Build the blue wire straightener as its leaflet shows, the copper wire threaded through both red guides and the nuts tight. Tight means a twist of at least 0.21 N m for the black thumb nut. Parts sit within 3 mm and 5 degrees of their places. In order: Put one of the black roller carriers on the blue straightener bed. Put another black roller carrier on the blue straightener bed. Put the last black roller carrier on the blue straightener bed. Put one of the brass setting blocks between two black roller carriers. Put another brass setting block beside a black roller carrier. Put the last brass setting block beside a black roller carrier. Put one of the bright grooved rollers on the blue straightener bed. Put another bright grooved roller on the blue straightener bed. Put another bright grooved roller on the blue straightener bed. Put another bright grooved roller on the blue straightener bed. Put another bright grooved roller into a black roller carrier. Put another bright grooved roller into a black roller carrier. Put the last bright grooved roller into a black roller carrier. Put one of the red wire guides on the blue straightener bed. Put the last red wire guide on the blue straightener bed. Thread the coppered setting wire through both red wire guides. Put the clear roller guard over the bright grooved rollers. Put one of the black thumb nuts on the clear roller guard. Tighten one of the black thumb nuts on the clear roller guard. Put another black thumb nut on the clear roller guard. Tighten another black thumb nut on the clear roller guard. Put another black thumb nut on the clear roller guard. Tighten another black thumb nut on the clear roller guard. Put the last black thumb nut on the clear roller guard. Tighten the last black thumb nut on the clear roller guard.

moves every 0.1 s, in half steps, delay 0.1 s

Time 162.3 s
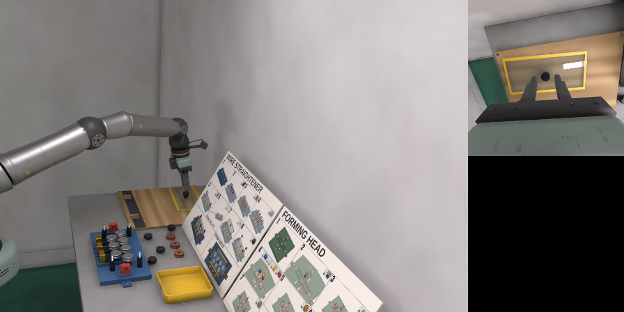C520 R469693689517598505528500404035e400622618

R502532501
R499528502
R497518501
R500512500
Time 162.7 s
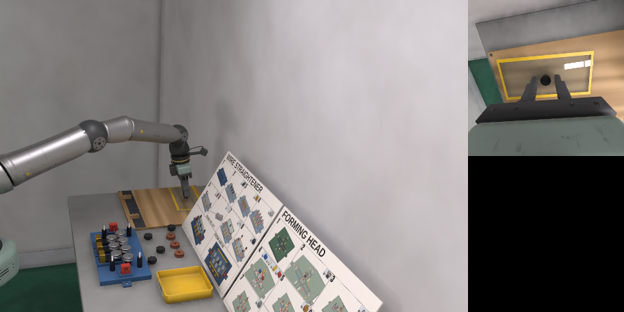C520 R469699689517598505528500404035e401625619

hold
hold
R500498500500500500474
hold
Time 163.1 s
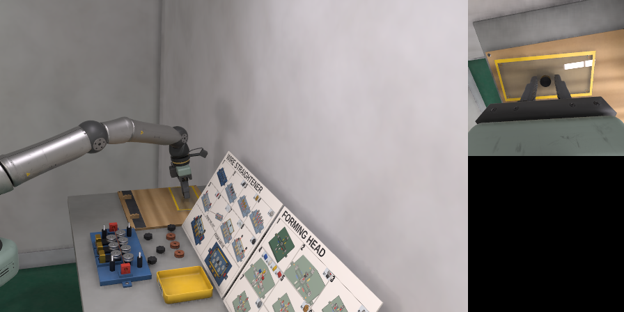C520 R469700689517598505528500404034e401625619

hold
hold
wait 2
R500478500
R497454497
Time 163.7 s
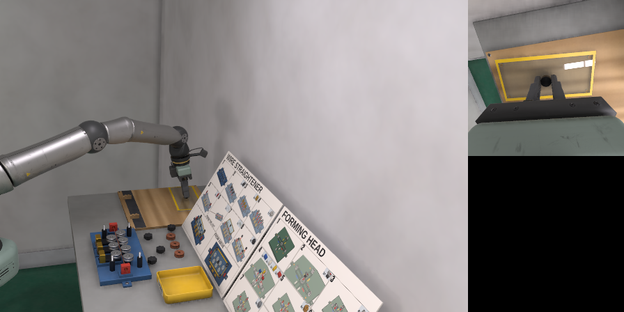C520 R469700689517598505528500404021e401625619

R494428484
R489416465500498500500
R479428437
R467454413
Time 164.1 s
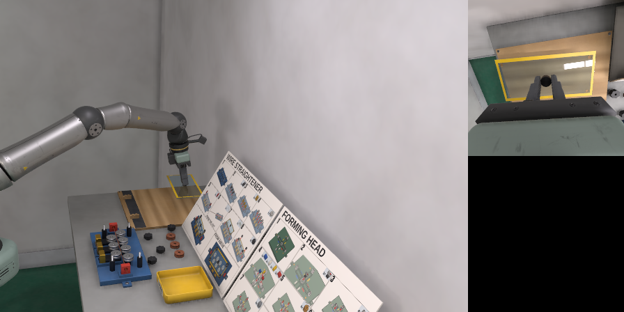C520 R468686685517598505529500404021e399613614

R460478394499498502500e476390416
R455492384e473404413
R455500379e467416419
R455500379498498499500e462426426
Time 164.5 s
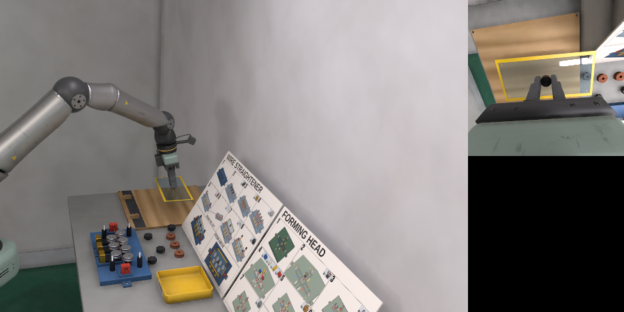C520 R458680659517598506530501405021e393588597

R457500380
R454500381499498502500
R454500381
R457500380499498502500
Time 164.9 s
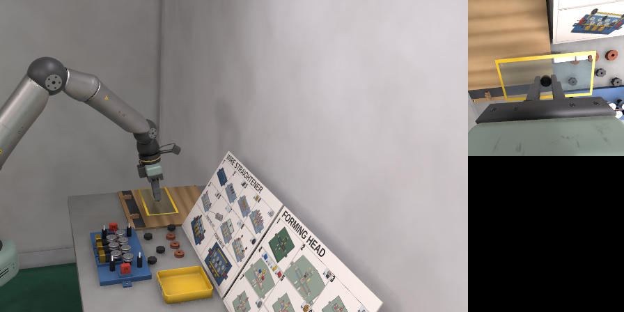C520 R448680632517598506531500405021e384573580

R457498380
R457498380
R456500382497498501500
R457502385
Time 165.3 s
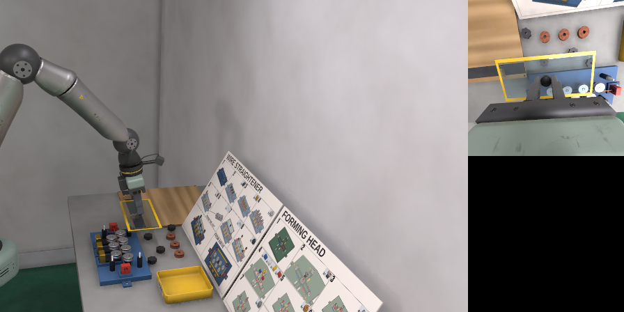C520 R439680605517598506533500405021e372564567

R464504400500498500500
R471508423
R483520452
R492526477
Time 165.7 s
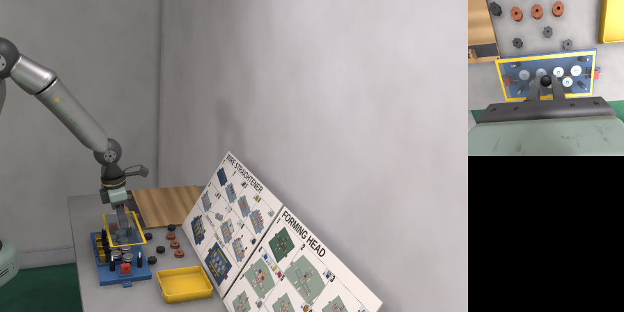C520 R431682585517598506534500406021e362559559

R497518492
hold
R500500500
hold
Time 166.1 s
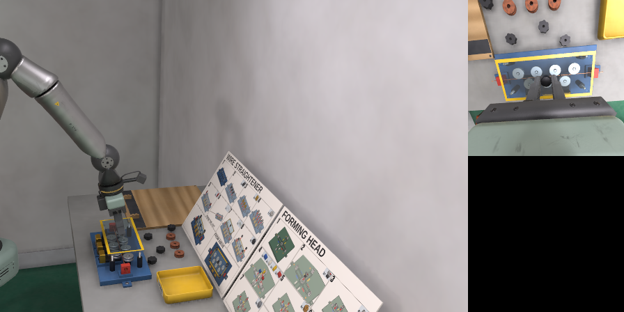C520 R430685584517598506534500406021e364560559

hold
R501504503
R501508503
R500508500
